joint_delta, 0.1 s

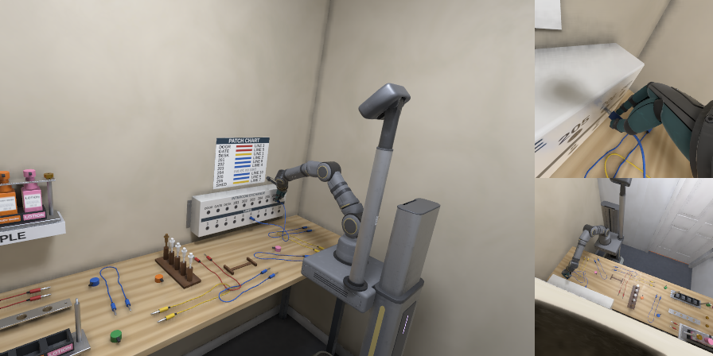R joints 4 41 1 76 132 -46 -69, 640 -117 193, 32 6 -94, 19 -98 0, 5, tips 14 25 105, 15 49 106, 5 38 53. Torso joints 577. Base. Camera -513 1120 777, 69 -68 -26, -67 -73 11

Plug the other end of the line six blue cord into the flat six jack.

R499501500500499500501502t500498499i500502499m500500500 B500500500
